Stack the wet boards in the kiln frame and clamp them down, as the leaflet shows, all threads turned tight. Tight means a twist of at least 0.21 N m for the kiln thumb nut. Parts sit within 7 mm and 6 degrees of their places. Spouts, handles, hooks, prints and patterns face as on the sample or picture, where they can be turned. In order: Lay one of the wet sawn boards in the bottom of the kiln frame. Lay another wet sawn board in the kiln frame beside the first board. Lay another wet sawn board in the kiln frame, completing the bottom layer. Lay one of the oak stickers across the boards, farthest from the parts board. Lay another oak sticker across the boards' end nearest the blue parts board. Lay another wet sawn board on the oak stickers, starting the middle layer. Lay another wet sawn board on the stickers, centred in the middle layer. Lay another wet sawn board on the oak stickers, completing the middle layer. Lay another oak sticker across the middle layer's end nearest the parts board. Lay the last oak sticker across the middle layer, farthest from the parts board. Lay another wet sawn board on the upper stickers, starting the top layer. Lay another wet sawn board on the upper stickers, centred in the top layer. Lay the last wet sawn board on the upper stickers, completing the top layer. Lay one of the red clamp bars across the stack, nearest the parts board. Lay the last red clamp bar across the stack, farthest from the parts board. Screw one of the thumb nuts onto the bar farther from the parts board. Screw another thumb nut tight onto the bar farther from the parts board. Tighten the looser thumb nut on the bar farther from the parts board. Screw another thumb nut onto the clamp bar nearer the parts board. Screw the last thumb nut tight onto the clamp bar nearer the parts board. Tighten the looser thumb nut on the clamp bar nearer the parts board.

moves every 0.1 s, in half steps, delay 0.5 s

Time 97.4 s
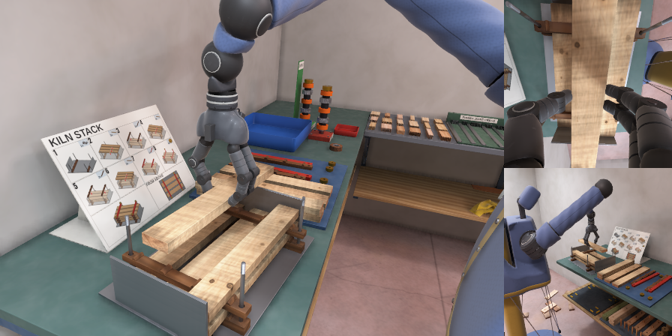C523 R487579408501600499587499451052t500463676i515537677m485537678e567455474

R502546496e482534507
R500532497t500517496i500487497m500486497e488524505
R500514497t500506499i500495499m500495499e493512501
R500504497t500499500i500501500m500501500
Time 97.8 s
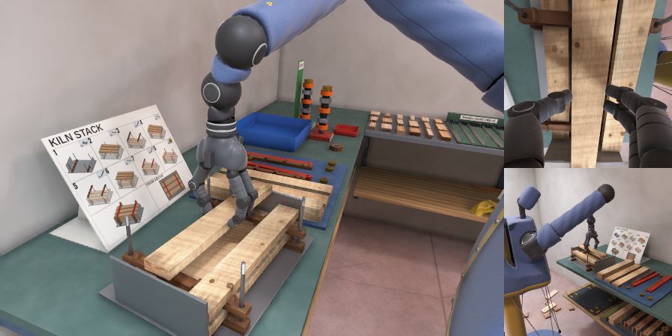C523 R487594408501600499587499451052t500463676i515537677m485537678e561463475

Rt500498500i500502500m500502500
R500500497t500497500i500504500m500504500
R499500498
hold
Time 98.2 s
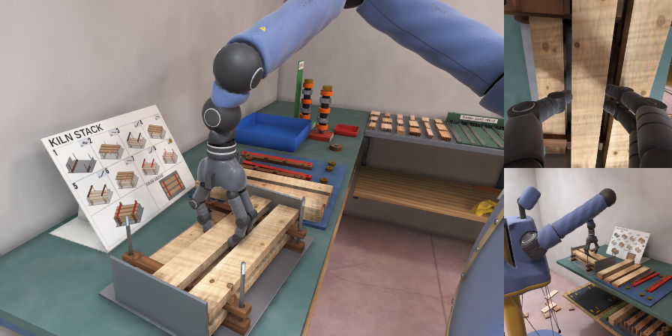C523 R487602408501600499587499451053t500462676i515537677m485537678e558468476

R500498497i500503500m500503500
Ri500503500m500503500
hold
Ri500503500m500503500
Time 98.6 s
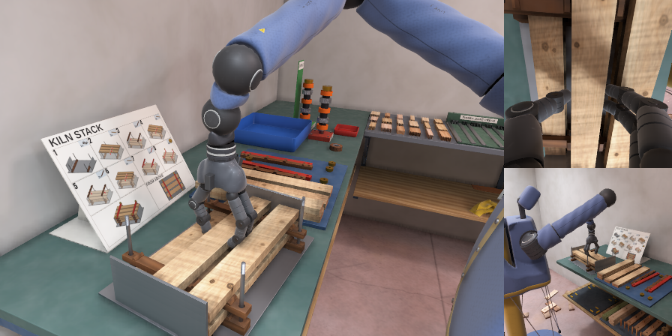C523 R487603408501600499587499451058t500459676i515539677m485539678e558468476

hold
R502496496i500504501
R502490499m500503501
R504482505500504500500m500503501
R507476515500508500500i500502500m500501500
R512472532500516500500t500499500i500499500m500499500
R516470547500524500500i500498500
R521474558500532500500m500499500
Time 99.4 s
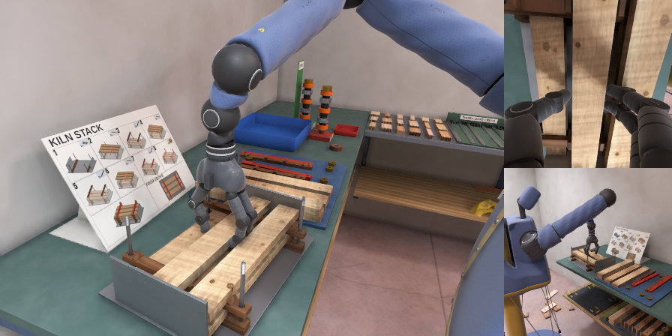C523 R486602408501600499587499451061t500458676i515542678m485542678e558468476

R525480566502534499500e548496543
R525484569502536499500e546498542
R524482564502536499500t500498500i500501500m500501500e546502542
R521482561502536499500e544504539
